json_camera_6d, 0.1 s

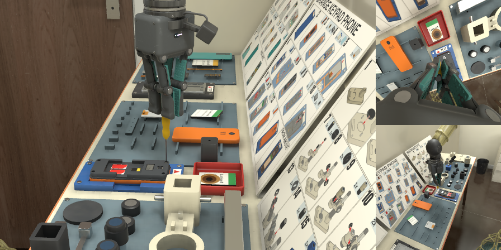R -36 -34 789, -1 92 39, -69 28 -67, 6. Base. Camera 404, 0 -92 -39
{"arm": {"position": [-0.036, -0.034, 0.789], "rotation": [0.728, 0.275, -0.628, -0.685, 0.282, -0.671], "gripper": 0.006}, "base": [0.000, 0.000, 0.000]}

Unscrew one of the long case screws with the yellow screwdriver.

{"arm": {"position": [-0.036, -0.034, 0.789], "rotation": [0.354, 0.370, -0.859, -0.935, 0.130, -0.330], "gripper": 0.000}, "base": [0.000, 0.000, 0.000]}
